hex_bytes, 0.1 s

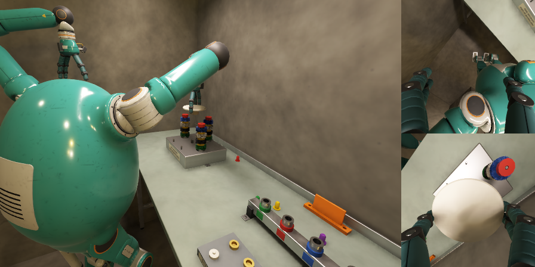R -26 210 1023, 0 100 1, 22 -1 97, 116, tips 0 -67 146, 12 65 147, -12 65 147. L -563 62 901, 0 100 0, 92 0 -39, 126, tips 0 75 145, 12 -74 147, -12 -74 147. Base. Camera 489, 1 33 94, 100 -3 0

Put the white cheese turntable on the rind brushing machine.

80080080080080080034080080080080080080080080080080080080080080080000080080080080080080080080080080F7BE833
